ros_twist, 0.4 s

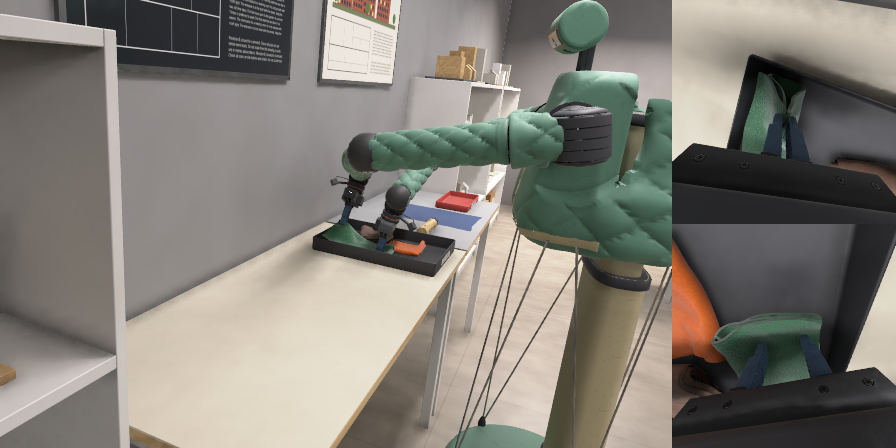R 585 -190 29, 21 -1 -98, 2 100 0, 45. L 743 -258 94, 16 40 -90, -2 -91 -41, 7. Base. Camera 324 1551 618, 23 -93 -28, -96 -26 8

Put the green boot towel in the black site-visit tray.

right_twist: {linear: {x: 0.000, y: 0.000, z: 0.000}, angular: {x: 0.00, y: 0.00, z: 0.00}}
right_gripper: {position: 0.045}
left_twist: {linear: {x: 0.004, y: -0.052, z: -0.047}, angular: {x: 0.24, y: 0.17, z: -0.14}}
left_gripper: {position: 0.005}
cmd_vel: {linear: {x: 0.000, y: 0.000}, angular: {z: 0.000}}
